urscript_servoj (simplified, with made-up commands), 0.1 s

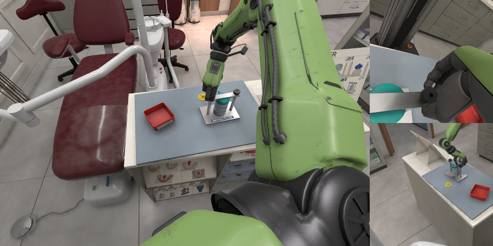R joints -64 143 65 78 21, 476 -384 151, 6 1 -100, -62 79 -3, 21, tips 13 30 124, 24 67 125, 6 65 125, -10 43 56. Torso joints 682. Base. Camera 113 -37 627, 50 -30 -81, -52 -86 0
servoj([-1.1129, 2.4992, 1.1431, 1.3694, 0.3742])
rq_move(198)
set_thumb([0.013, 0.030, 0.124])
set_index([0.024, 0.067, 0.125])
set_middle([0.006, 0.065, 0.125])
set_ring([-0.010, 0.043, 0.056])
set_torso([0.682])
set_base([0.000, 0.000, 0.0000])

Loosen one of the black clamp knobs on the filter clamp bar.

servoj([-1.0478, 2.4611, 1.2307, 1.2403, 0.6090])
rq_move(184)
set_thumb([0.013, 0.026, 0.124])
set_index([0.024, 0.070, 0.125])
set_middle([0.006, 0.069, 0.125])
set_ring([-0.010, 0.042, 0.056])
set_base([0.000, 0.000, 0.0002])
